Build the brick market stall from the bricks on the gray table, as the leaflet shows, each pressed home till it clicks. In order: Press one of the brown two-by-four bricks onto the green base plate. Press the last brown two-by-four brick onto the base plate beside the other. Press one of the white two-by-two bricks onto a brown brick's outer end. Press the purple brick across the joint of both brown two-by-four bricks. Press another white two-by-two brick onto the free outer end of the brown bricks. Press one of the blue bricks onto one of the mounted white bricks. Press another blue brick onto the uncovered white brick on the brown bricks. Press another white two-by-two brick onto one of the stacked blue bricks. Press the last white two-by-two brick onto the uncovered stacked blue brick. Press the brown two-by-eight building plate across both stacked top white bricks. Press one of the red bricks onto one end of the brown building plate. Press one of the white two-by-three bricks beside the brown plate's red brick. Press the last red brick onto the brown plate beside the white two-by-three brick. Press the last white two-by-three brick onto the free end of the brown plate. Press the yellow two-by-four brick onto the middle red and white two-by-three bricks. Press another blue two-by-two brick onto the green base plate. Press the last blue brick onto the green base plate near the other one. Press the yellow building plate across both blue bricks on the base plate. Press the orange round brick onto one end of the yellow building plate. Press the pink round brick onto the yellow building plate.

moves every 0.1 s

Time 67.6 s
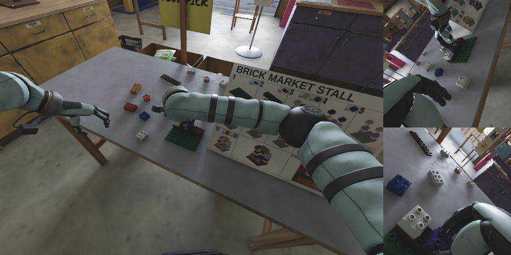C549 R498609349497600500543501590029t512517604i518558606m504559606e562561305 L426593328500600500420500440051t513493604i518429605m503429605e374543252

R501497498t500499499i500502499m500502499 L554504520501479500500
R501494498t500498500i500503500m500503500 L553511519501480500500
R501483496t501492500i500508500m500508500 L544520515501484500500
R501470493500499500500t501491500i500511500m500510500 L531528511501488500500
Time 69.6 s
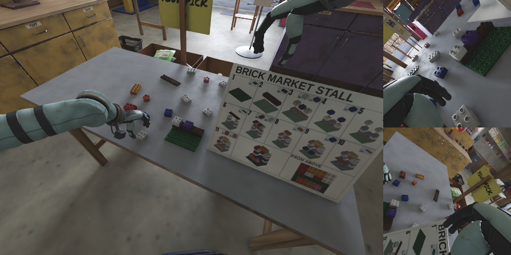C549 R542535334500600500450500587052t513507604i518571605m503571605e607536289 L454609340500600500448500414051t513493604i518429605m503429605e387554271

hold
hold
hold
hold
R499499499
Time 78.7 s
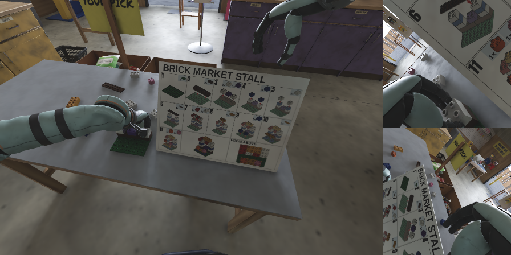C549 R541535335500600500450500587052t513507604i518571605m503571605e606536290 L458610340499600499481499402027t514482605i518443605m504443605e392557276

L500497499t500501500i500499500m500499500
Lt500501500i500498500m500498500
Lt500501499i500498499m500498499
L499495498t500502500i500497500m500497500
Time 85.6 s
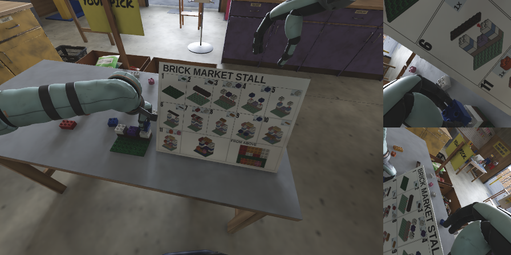C549 R541536334500600500450500587052t513507604i518571605m503571605e606536289 L460601341483598487485484402026t513480605i517442605m503442605e400545284

L500505498500501499500
L499504498
L499502499
L499500498
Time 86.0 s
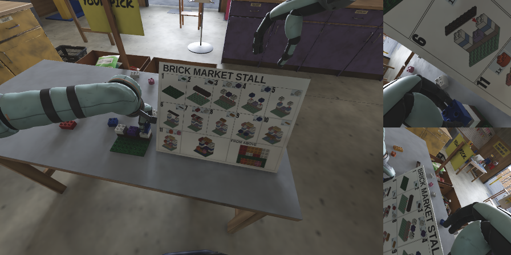C549 R541536334500600500450500587052t513507604i518571605m503571605e607536289 L460603340484598487484484403026t513480605i517442605m503442605e400547283

L498499497
L497499497
L497499498500500499500
L497499497503500495500
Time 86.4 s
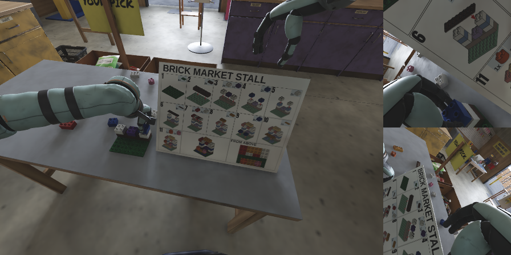C549 R541536334500600500450500587052t513507604i518571605m503571605e606536289 L459604340484598487484485403026t513480605i517442605m503442605e399547283

L496500496507501490500
L495500496509501488500
L495501496508500489500e483507486
L498503497504500493500e491505492
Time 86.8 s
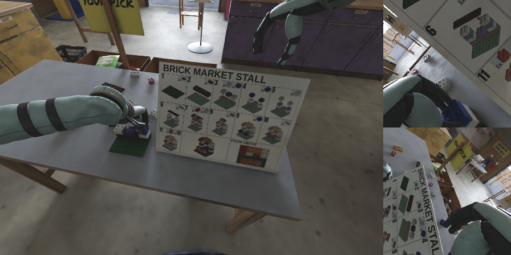C549 R541535334500600500450500587052t513507604i518571605m503571605e607536289 L458604339498600497482497402026t512480605i517442605m503442605e391550276

L500505499
L500508499500500500500
L500510499
L500508499
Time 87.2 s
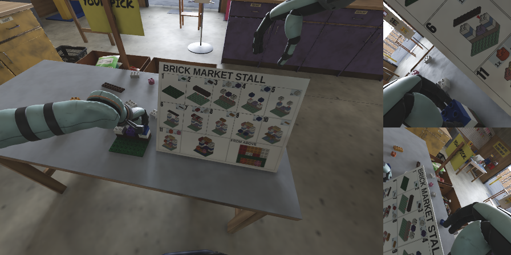C549 R541535334500600500450500587052t513507604i518571605m503571605e606536290 L457605339502600501482501402026t512481604i517442605m503442605e390551276

Lt503473490i500517495m501510497
hold
hold
L500502499t501486497i500509498m500505499
L500498499t500500501i499500500m499500500
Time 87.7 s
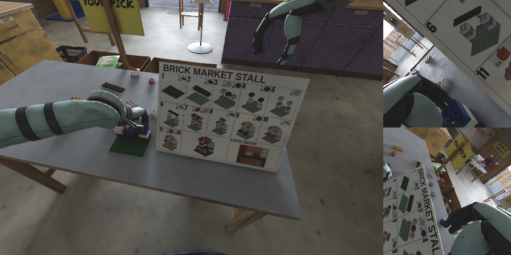C549 R541536335500600500450500587052t513507604i518571605m503571605e606536290 L457605340502600500482501402026t512481604i518442605m503442605e390551276

L500497499t500501500i500499500m500499500
Lt500501500i500498500m500498500
Lt500501500i500498500m500498500
L500495498t500502500i500497500m500497500
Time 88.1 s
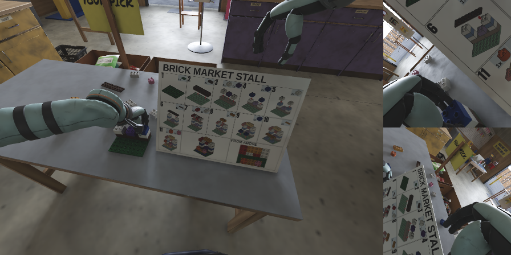C549 R541535334500600500450500587052t513507604i518571605m503571605e606536289 L458604339502600500482500402031t512484605i517440605m503440605e390550275

L500484499t500507499i500492500m500492500
L499471499500501500500t500509499i500489500m500490500
L498458499500502500500t500507500i500492500
L497448499500504500500
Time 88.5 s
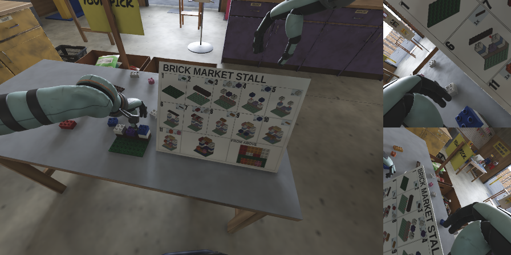C549 R541535334500600500450500587052t513507604i518571605m503571605e607536289 L457593339502600500480500402049t512491604i518430605m503430605e389544274

L494443499500506500500
L493442499500508500500
L491442500500511500500
L488443500500514500500
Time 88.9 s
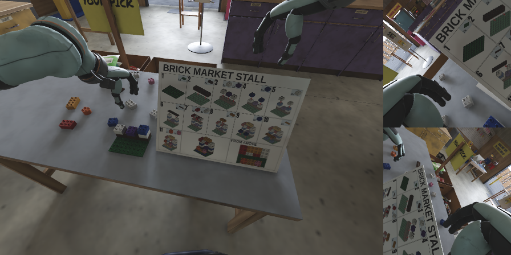C549 R541535334500600500450500587052t513507604i518571605m503571605e606536289 L454568339502600500468501405051t512493604i518429605m503429605e387532271

L484443500500516501500
L482445501500519501500
L480453501499523500500
L479462500500525500500
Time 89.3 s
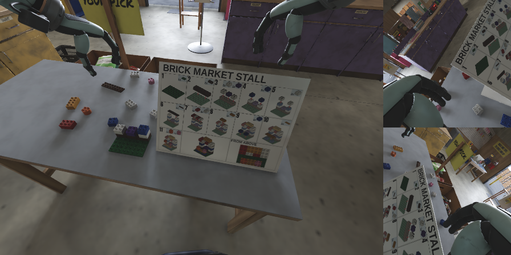C549 R541535334500600500450500587052t513507604i518571605m503571605e606536289 L446544339501600499441500419051t512493604i518429605m503429605e387526269

L481476500500522500500
L485488500500517500500
L491495500500509501500
L497498499500503501500
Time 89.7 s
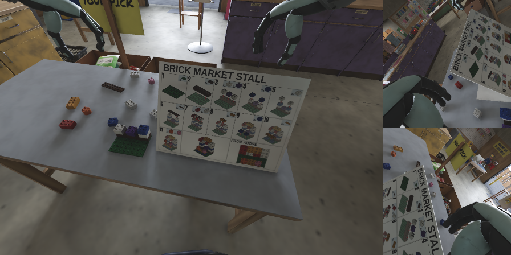C549 R541535334500600500450500587052t513507604i518571605m503571605e607536289 L439538340501600500423500437051t512493604i518429605m503429605e388526269

hold
hold
hold
hold
B500501497
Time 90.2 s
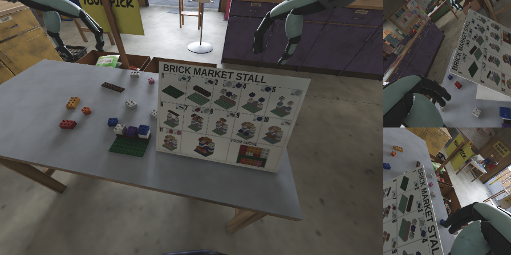C549 R541535334500600500450500587052t513507604i518571605m503571605e607536289 L439538340501600499422500437051t512493604i518429605m503429605e388526270

B501503490
B502507479
B503511468
B504515458
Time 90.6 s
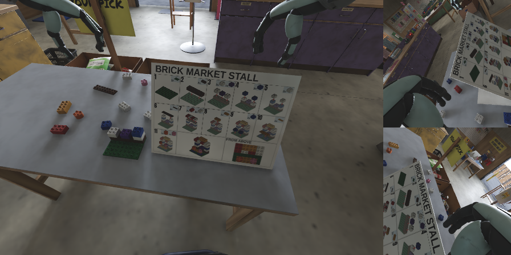C549 R541535334500600500450500587052t513507604i518571605m503571605e606536289 L439538340500600500422500437051t512493604i518429605m503429605e388526270

B505518448
B505521440
B506523434
B507524429
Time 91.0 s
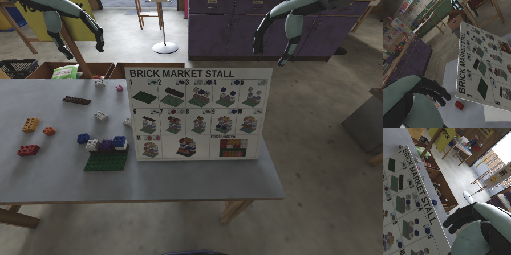C549 R541535334500600500450500587052t513507604i518571605m503571605e607536289 L439538340501600499422500437051t512493604i518429605m503429605e388526270

B508525425
B508526424
B508526424
B507525426
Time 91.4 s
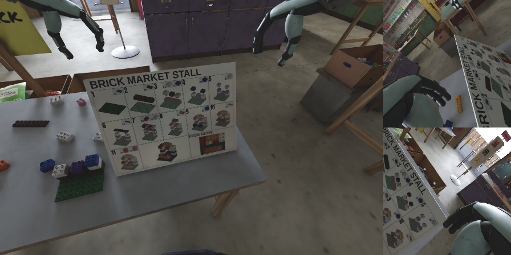C549 R541535334500600500450500587052t513507604i518571605m503571605e607536289 L439538340501600499422500437051t512493604i518429605m503429605e388526270

B507524429
B507523434
B506521441
B505518448
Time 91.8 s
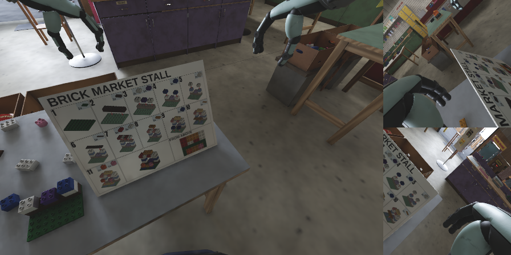C549 R541535334500600500450500587052t513507604i518571605m503571605e607536287 L439538340501600499422500437051t512493604i518429605m503429605e388526272

B504514458
B502511468
B501507478
B501503489
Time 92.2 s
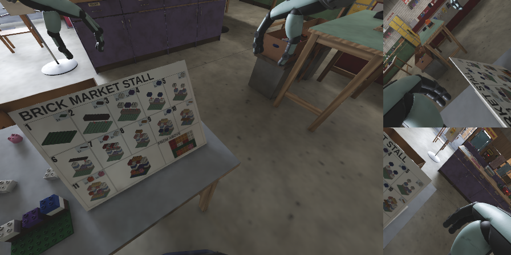C549 R541535334500600500450500587052t513507604i518571605m503571605e607536289 L439538340501600499422500437051t512493604i518429605m503429605e388526269

hold
hold
hold
hold
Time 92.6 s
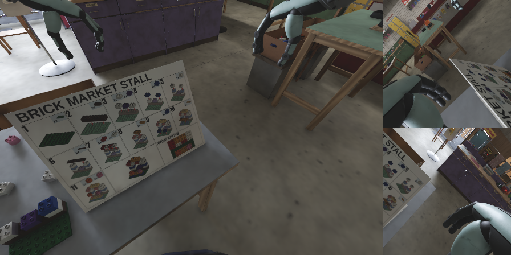C549 R541535334500600500450500587052t513507604i518571605m503571605e606536289 L439538340501600499422500437051t512493604i518429605m503429605e388526269

L494501498500506500500
L487505499500514500500
L481517500500519500500
L477530500501523500500
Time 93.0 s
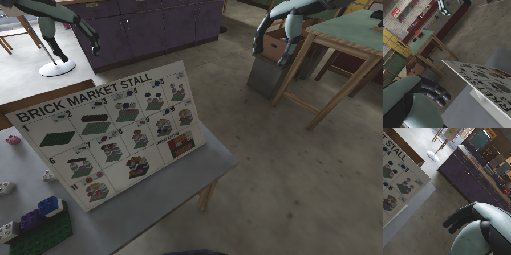C549 R541535334500600500450500587052t513507604i518571605m503571605e606536289 L434542340500600499412500452051t512493604i518429605m503429605e387529270

L477541500501523500500
L480548500500520501500
L484551500500516501500
L487552499500514500500
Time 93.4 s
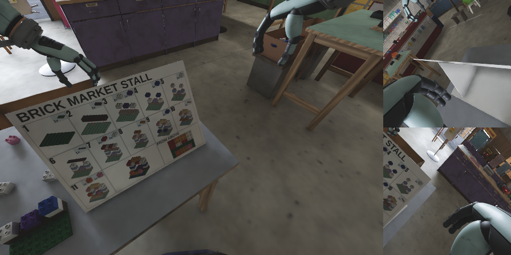C549 R541535334500600500450500587052t513507604i518571605m503571605e607536289 L425563340500600500402501482051t512493604i518429605m503429605e386541271

L488554499500511501500
L490554499500509501500
L493553499500508500500
L494551499500506500500
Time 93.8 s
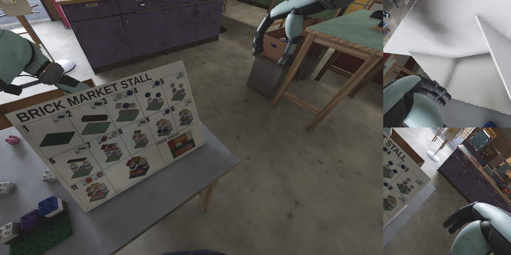C549 R541535334500600500450500587052t513507604i518571605m503571605e607536289 L421588340501600500400501497051t512493604i518429605m503429605e387554271

L496546499
L498539499501502501500
L499530499e505513502
L500521498
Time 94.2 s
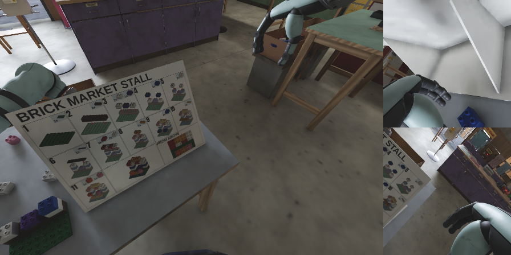C549 R541535334500600500450500587052t513507604i518571605m503571605e607536289 L419606340500600500400500501051t512493604i518429605m503429605e388562271

L499510498
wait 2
L501498499
hold
L501498499
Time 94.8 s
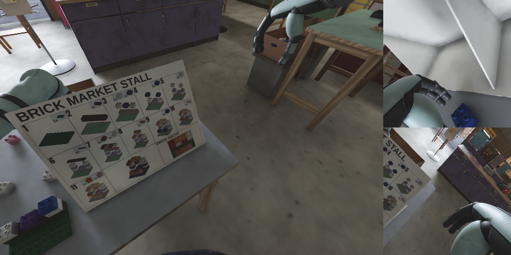C549 R541535334500600500450500587052t513507604i518571605m503571605e607536289 L419609340500600500400500501051t512493604i518429605m503429605e389564271

L502498499
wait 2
L500498499
hold
L501503499t500494500i500506500m500505500
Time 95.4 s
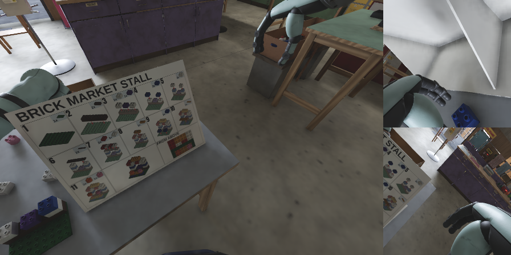C549 R541535334500600500450500587052t513507604i518571605m503571605e607536289 L419609340500600500400500501051t512493604i518429605m503429605e389563271

L501511499
L501514499m500505500
L501511499t500496500i500505500m500505500
L500506499500499500500t500496500i500505500m500505500
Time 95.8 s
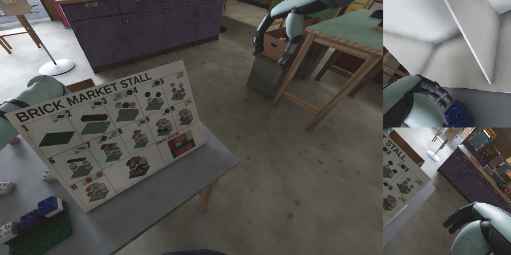C549 R541535334500600500450500587052t513507604i518571605m503571605e607536289 L420615340500600500400500501039t512487605i517435605m503435605e390566271

Lt500496500m500505500
L501499498500500500500t500496500i500504500m500505500
Lt500496500i500504500m500505500
Lt500496500i500504500m500505500
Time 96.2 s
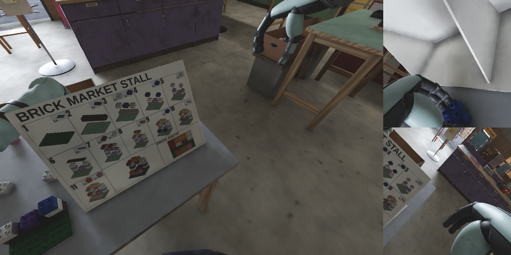C549 R541535334500600500450500587052t513507604i518571605m503571605e607535289 L420616340500600500400500500030t512483605i517441605m503441605e390567271

Lt500499500i500499500m501500500
L500498499t501489498i500505499m501502499
Lt502479494i500512497m500506498
Lt503473491i500517495m500509497
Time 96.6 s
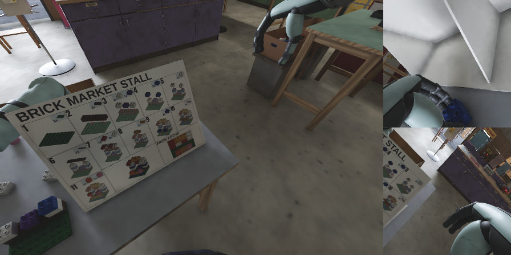C549 R541535334500600500450500587052t513507604i518571605m503571605e607536289 L420616340500600500400500500027t513481604i518442605m503441605e390567271

hold
Lt502474491i499518494m500511496
L501498499e507509502
Le511518502
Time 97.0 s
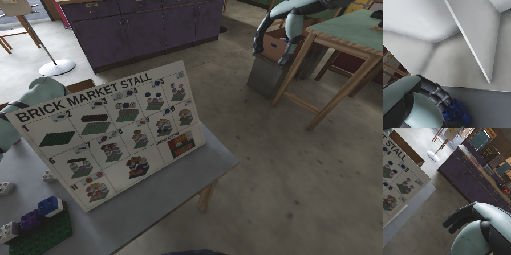C549 R541535334500600500450500587052t513507604i518571605m503571605e607536289 L420616340500600500400500501026t513480604i518442605m503442605e391569271

Le513522502
Le515522503
Le516520504
Le518518505
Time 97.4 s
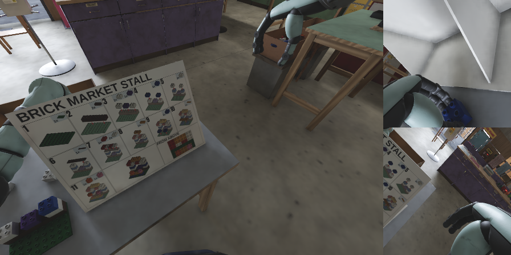C549 R541535334500600500450500587052t513507604i518571605m503571605e607536289 L420616340500600500400500500026t513480604i518442605m503442605e396578271

Le518516505
hold
hold
L500498499
hold
